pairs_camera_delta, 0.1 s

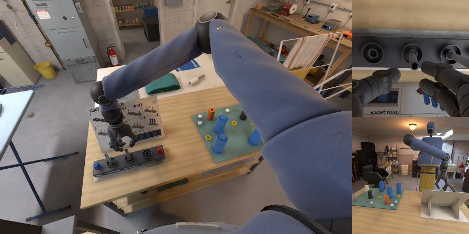R -271 156 806, -2 68 73, -97 16 -18, 30, tips 0 -27 177, 15 25 178, -15 25 178. Head -9 48. Camera 878, 0 -67 -74

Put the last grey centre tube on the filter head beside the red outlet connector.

position x=+32 y=-28 z=-5 rotation rx=-0.2 ry=+0.1 rz=-0.1 grip=+1 thumb thumb_x=+0 thumb_y=+0 thumb_z=+0 index index_x=+0 index_y=-1 index_z=+0 middle middle_x=+0 middle_y=+0 middle_z=+0 | head pan=+0.1 tilt=-0.1
